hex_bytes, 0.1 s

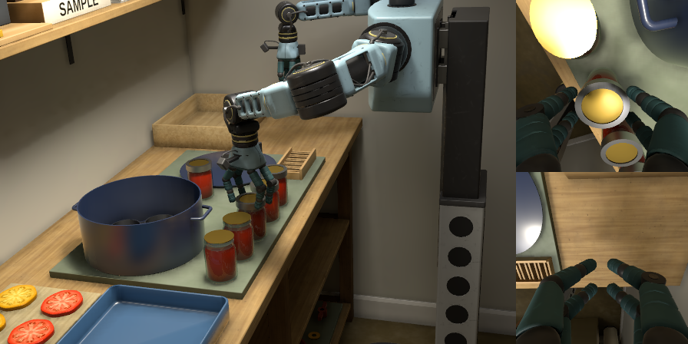R 68 568 2195, 0 100 0, 31 0 95, 13, tips 19 -14 131, 19 14 131, -19 14 131, -19 -14 131. L -59 657 1500, 1 100 1, -77 1 64, 60, tips 21 37 130, 19 -38 131, -19 -40 131, -19 39 131. Base. Camera 777, -2 37 93, 100 6 0

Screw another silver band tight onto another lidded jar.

7FC7FF7FE800800800E3C8008008008008008008008008008008008008027FE7EE7F47FC57F72C800800800800800800800800800800800800800800800
